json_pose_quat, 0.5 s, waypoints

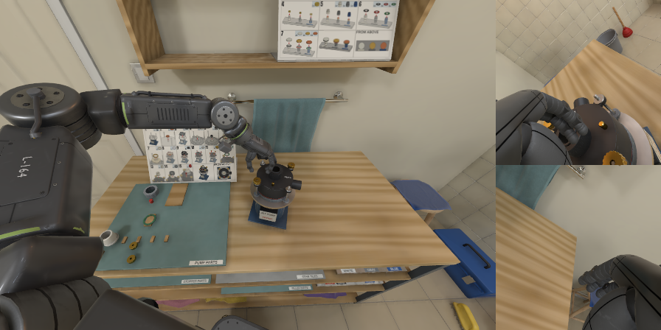R 419 -384 383, 0 0 -100, 100 0 0, 81, tips 13 -10 103, 18 89 104, 3 90 105, -11 90 102, -24 88 86. L 494 104 265, 0 0 -100, -33 94 0, 35, tips 12 -15 104, 20 -63 105, 6 -63 105, -8 -34 55, -18 -32 49. Base. Head 18 42. Camera 133 25 614, 71 23 -67, 31 -95 0
{"right": {"position": [0.419, -0.384, 0.383], "rotation": [0.001, -0.707, -0.707, 0.000], "gripper": 0.081, "thumb": [0.013, -0.010, 0.103], "index": [0.018, 0.089, 0.104], "middle": [0.003, 0.090, 0.105], "ring": [-0.011, 0.090, 0.102], "little": [-0.024, 0.088, 0.086]}, "left": {"position": [0.494, 0.104, 0.265], "rotation": [0.000, 0.167, -0.986, 0.001], "gripper": 0.035, "thumb": [0.012, -0.015, 0.104], "index": [0.020, -0.063, 0.105], "middle": [0.006, -0.063, 0.105], "ring": [-0.008, -0.034, 0.055], "little": [-0.018, -0.032, 0.049]}, "base": [0.000, 0.000, 0.000], "head": [0.313, 0.731]}

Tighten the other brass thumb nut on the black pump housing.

{"right": {"position": [0.419, -0.385, 0.383], "rotation": [0.002, -0.707, -0.707, 0.000]}, "left": {"position": [0.546, 0.060, 0.267], "rotation": [-0.003, 0.465, -0.885, 0.000], "middle": [0.005, -0.062, 0.105], "little": [-0.018, -0.032, 0.050]}}
